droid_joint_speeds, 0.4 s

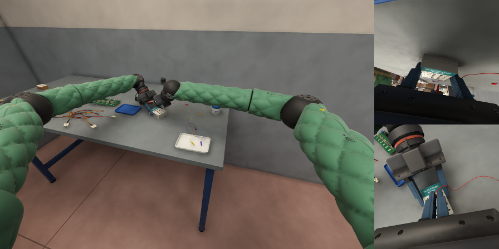R joints 88 11 -91 85 -121 47 39, 893 282 69, 51 54 -67, 73 -68 0, 4. L joints 88 43 -95 66 135 -91 -101, 896 304 22, -37 -60 -71, 85 -53 1, 60. Torso joints 541. Camera 151 16 477, 80 11 -58, 13 -99 0

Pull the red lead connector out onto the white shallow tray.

[0.12, 0.08, -0.04, 0.17, 0.30, 0.30, 0.02, 1.00, 0.00, 0.00, 0.00, 0.00, 0.00, 0.00, 0.00, 0.54, 0.000]
